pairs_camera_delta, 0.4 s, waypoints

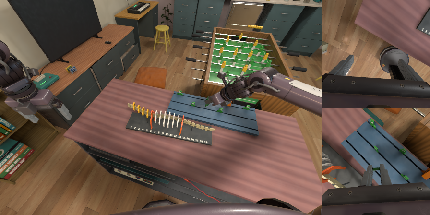R 254 -34 713, -29 20 94, 84 -41 34, 17. L -411 39 504, 0 64 76, 99 -9 7, 110. Base. Head -7 50. Camera 677, 0 -64 -77

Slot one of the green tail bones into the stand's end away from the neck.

R: position x=-3 y=+58 z=-49 rotation rx=-0.2 ry=-16.4 rz=-19.8 grip=-17 | L: position x=+0 y=+0 z=+0 | base forward=+0 left=+0 turn_left=+0.0
